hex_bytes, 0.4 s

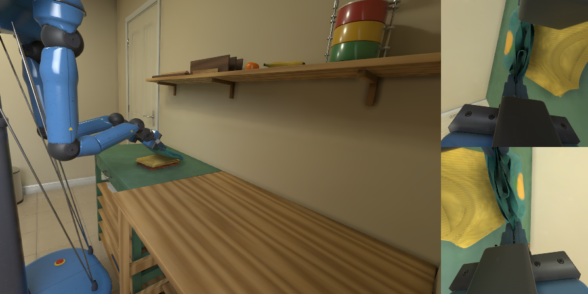R -311 276 1155, 40 61 68, 35 -79 51, 7. L -425 265 1218, 50 61 61, -35 79 -51, 5. Base. Camera 397, 2 21 98, 100 -8 0

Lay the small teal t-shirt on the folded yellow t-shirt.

80676C8077D57F97EFF087FC8A780B832802802F41800800800
